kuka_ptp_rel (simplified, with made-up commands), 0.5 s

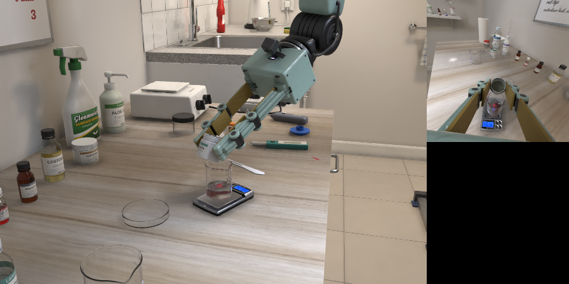R joints -5 56 118 126 54 6, 845 299 130, 47 70 -53, 83 -56 0, 44. Torso joints 167. Camera 639 1021 404, 26 -90 -34, -96 -27 -1

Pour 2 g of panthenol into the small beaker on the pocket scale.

PTP_REL {A1 -0.08, A2 -2.51, A3 -8.48, A4 -9.80, A5 -12.11, A6 14.08}
GRIP(38.7)
